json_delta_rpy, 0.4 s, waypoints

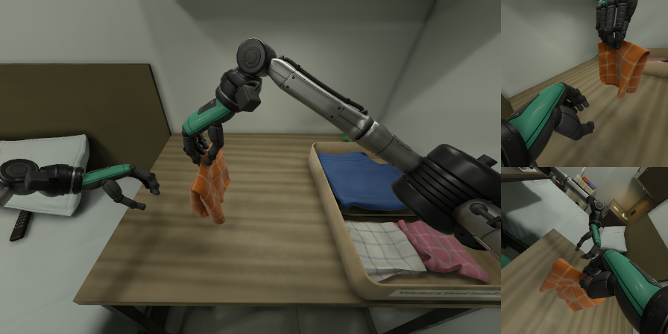R 486 93 1015, -1 1 -100, -4 100 1, 0, tips 15 47 121, 17 61 126, 4 58 125, -12 53 121, -27 55 109. L 481 261 899, -10 -56 -82, -82 52 -25, 31, tips 15 -24 124, 21 -70 125, 4 -70 125, -13 -70 122, -27 -72 109. Base. Head 0 32. Camera 155 0 1282, 76 0 -65, 0 -100 0

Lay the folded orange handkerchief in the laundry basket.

{"right": {"position": {"x": -51.0, "y": -142.2, "z": -18.6}, "rotation": {"roll": -0.6, "pitch": 0.0, "yaw": -2.8}, "thumb": {"thumb_x": 5.2, "thumb_y": 26.2, "thumb_z": -15.0}, "index": {"index_x": 2.3, "index_y": -22.0, "index_z": -9.0}, "middle": {"middle_x": 1.2, "middle_y": -9.9, "middle_z": -4.8}, "ring": {"ring_x": 0.0, "ring_y": -0.1, "ring_z": 0.0}, "little": {"little_x": 0.0, "little_y": -0.1, "little_z": 0.0}}, "left": {"position": {"x": 0.1, "y": -0.1, "z": -0.2}, "rotation": {"roll": 0.0, "pitch": 0.0, "yaw": 0.1}, "thumb": {"thumb_x": 0.2, "thumb_y": -0.4, "thumb_z": 0.0}, "index": {"index_x": 0.0, "index_y": -0.1, "index_z": 0.0}, "middle": {"middle_x": 0.0, "middle_y": -0.1, "middle_z": 0.0}, "ring": {"ring_x": 0.0, "ring_y": -0.1, "ring_z": 0.0}, "little": {"little_x": 0.0, "little_y": -0.2, "little_z": 0.0}}}
